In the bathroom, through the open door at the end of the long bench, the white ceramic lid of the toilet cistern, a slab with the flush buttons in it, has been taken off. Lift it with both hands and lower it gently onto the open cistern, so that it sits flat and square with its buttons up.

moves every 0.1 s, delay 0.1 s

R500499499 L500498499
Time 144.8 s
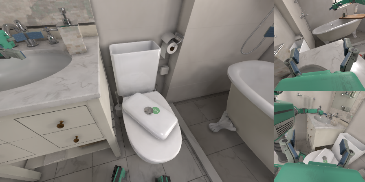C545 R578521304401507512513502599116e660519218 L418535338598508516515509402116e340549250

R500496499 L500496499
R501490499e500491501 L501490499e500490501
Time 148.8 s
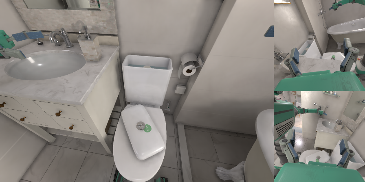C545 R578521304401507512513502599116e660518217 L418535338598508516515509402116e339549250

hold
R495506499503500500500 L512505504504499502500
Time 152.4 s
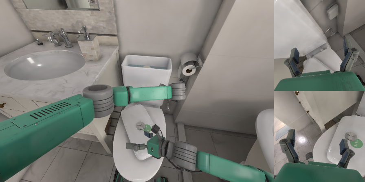C545 R499633299423547544564550558116e621608246 L555628374516569571588523458116e466575311

R477531497492511495500 L498545487490494485500
R477531496493510494500 L496542488490494485500
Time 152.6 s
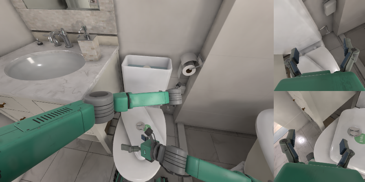C545 R494640298429552547570551550116e613614243 L556639371521572566592510461116e466580308

R477531496493510494500 L495538489490494485500
R477531496493510493500 L494535489490494485500e491524488
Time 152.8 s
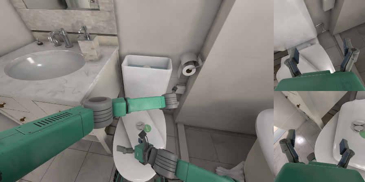C545 R489647298435558549576550542116e605619240 L555648369526575561594496465116e464586306

R477531496493510493500 L493533490490494485500
R477530496493510493500 L493529491491494485500
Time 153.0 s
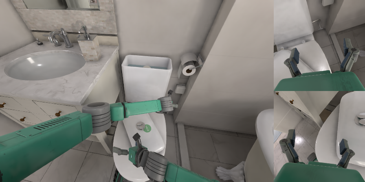C545 R485654297441564550581548533116e596623238 L554656367531576557594484470116e462591304

R479528496494509493500e460510490 L492523493493494487500
R482523496495507494500 L492518494494494488500
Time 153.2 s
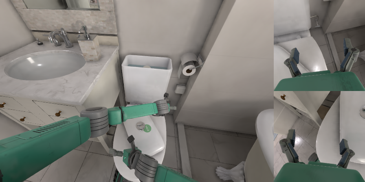C545 R480661296448569551585546525116e587626236 L553662365537576554593472476116e460595302

R487517496496505495500 L494515494494495490500
R492510498498503496500 L495510496496496493500
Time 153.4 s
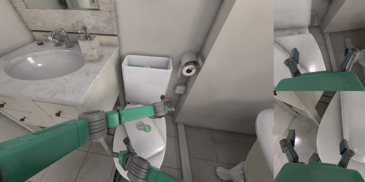C545 R477666296454573551588543519116e580628234 L551666364541575552591463482116e457598300

hold
R499500499
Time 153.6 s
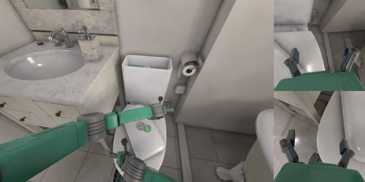C545 R475668295457574551590541517116e576628234 L550668363543575551590459485116e456600299

hold
hold
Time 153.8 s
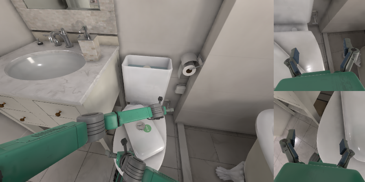C545 R475668295457574551590541517116e576628234 L550668363543574551590459485116e456600299

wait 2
R500497499 L500497499
hold
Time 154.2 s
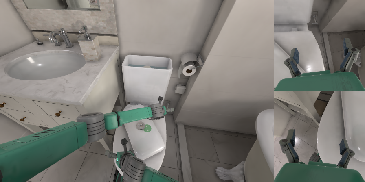C545 R475668295457574551590541517116e576628234 L550668363543574551590459485116e456600299

L500497499
hold
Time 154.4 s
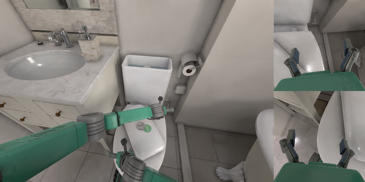C545 R475668295457574551590541517116e576628234 L551668363543574551590459485116e456600299

hold
R501510500 L498510499
R502521500 L497521500
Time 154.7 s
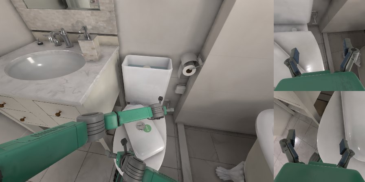C545 R475668295457574551590541517116e576628234 L551668363543574551590459485116e456600299

R502527500 L496528499
R502527501500500501500 L496526499
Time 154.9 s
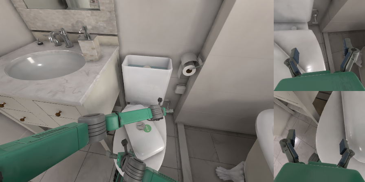C545 R476672295457575551590541517116e576628233 L550672363543575551590459485116e458601297

R504521502 L494521498
R507513502 L491513497
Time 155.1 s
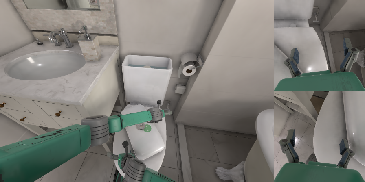C545 R476679296456574551590541517116e576628233 L549679363543574551590459485116e461601295

R510506499e507500497 L486505496
R512501496e511501494 L483500496500499499500
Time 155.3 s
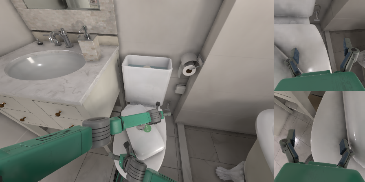C545 R477682296456574551589542517116e576628233 L548682363543574551590459485116e461602294

R514499493e513501493 L480498495500498499500
R516499491 L476500494500497501500
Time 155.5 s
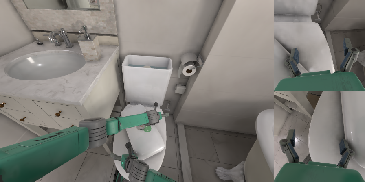C545 R480682295456574550589542517115e579628231 L545682362543574552589458485114e456604295

R521499490500501499500 L468502492499496501500
R525499490 L463504490499496501500
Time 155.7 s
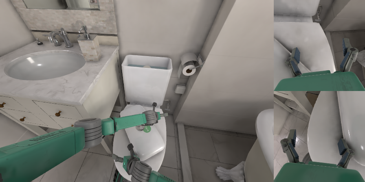C545 R482682293455574550589543517113e581628229 L542681362543573552589458485112e451605295

R529499492501502498500 L461506486499495501500
R530499495502503498500 L462507482498494501500e464515488
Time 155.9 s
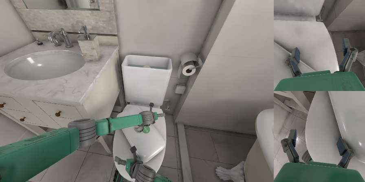C545 R487683290456574550589543515111e586628227 L536680361543573553590458486112e443607296

R532498497502503499500 L465508479497493500500
R533498501502504499500 L468508476497493500500
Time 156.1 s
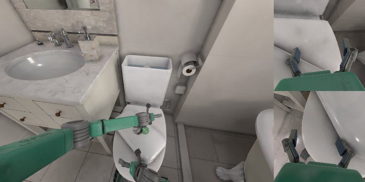C545 R492683287457575551590543512109e590628223 L529680359542573555590459486111e436609295

R534498506503505498500 L472509473497493500500
R534498509503505498500e518496489 L474510471
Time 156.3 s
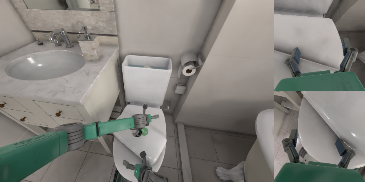C545 R499683285459575552590543508109e595627220 L524680357540573556591459488112e430611293

R530498511503505498500e515496492 L479511470496494499500
R524497512503504498500e513496497 L485510473
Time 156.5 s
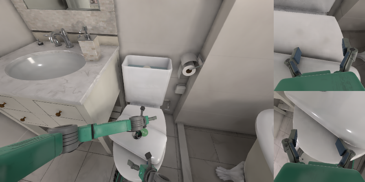C545 R506683285463575554590543503110e599627216 L519679353538573556591461489112e425612292

R516491510503502499500e511496500 L492504481496494497500
R510483506e510497500 L496495490
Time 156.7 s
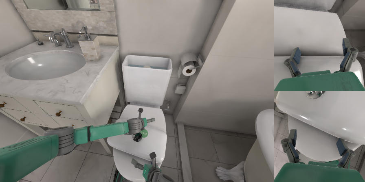C545 R511683286466576556591542498112e601626214 L517680350537573557592462489112e421613290

R503471498e510497498 L499481502
R502465493503498499500e510496498 L499469510498497497500
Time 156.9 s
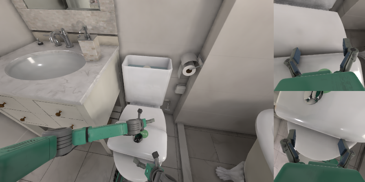C545 R513680286467575557591542497114e603625213 L516679348537574556592461491114e420613289

R507470497504498500500 L487469506502500497500
R515479507506499501500 L471479493504504497500
